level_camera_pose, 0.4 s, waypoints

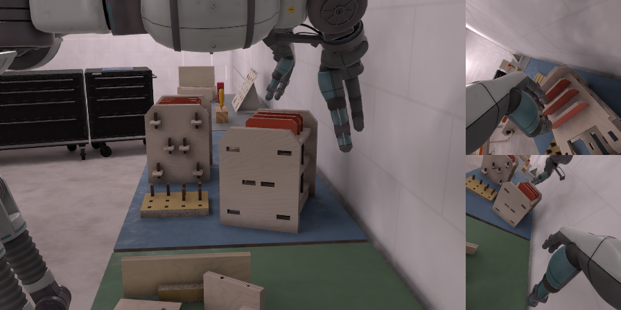R 195 178 797, 20 98 -3, 30 -3 95, 112, tips 21 -8 153, 34 124 155, 9 124 154. L 115 198 1406, -34 94 5, -28 -5 -96, 42, tips 21 -27 153, 34 -89 155, 9 -89 155. Base. Camera 565, 0 26 96, 100 1 0
R549545449520598497530497595112t500500500i500500500m500500500 L529549601466594505472495404042t500500500i500500500m500500500 B500500500

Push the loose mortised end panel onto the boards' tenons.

Rm500501500 L541561638451587507473493404042m500499500
